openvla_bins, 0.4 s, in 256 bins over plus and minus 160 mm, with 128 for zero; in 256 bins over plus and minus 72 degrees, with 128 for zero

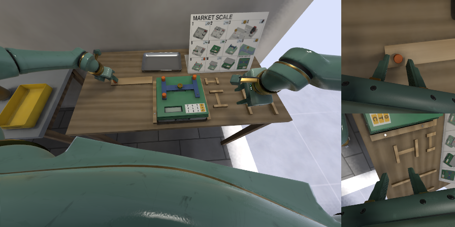R 276 -70 455, 4 11 99, -9 -99 12, 44. L -349 -208 686, 9 9 99, 97 23 -11, 38. Base. Camera 565, 0 -45 -90

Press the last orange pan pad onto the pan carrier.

128 128 128 128 128 128 102 129 129 139 128 128 128 87 128 128 128
